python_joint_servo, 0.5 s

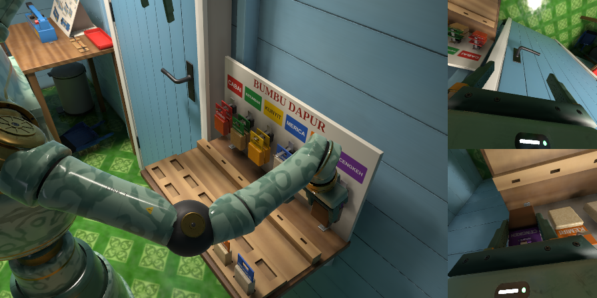R joints 60 45 -39 61 85 -96 31, 608 -463 131, 30 0 -95, -1 100 0, 55. L joints 131 25 -103 79 150 -122 102, 522 164 445, 18 14 -97, -16 98 11, 110. Torso joints 381. Base. Camera 98 -777 780, 44 63 -64, 82 -57 0
right.servo_j([1.049, 0.793, -0.687, 1.064, 1.492, -1.670, 0.542])
right.gripper.move(0.055)
left.servo_j([2.289, 0.430, -1.806, 1.385, 2.622, -2.131, 1.779])
left.gripper.move(0.110)
torso.move(0.381)
base.move(0.000, 0.000, 0.000)

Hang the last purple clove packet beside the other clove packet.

right.servo_j([1.060, 0.758, -0.690, 1.003, 1.446, -1.617, 0.502])
right.gripper.move(0.047)
left.servo_j([2.289, 0.430, -1.806, 1.384, 2.622, -2.131, 1.778])
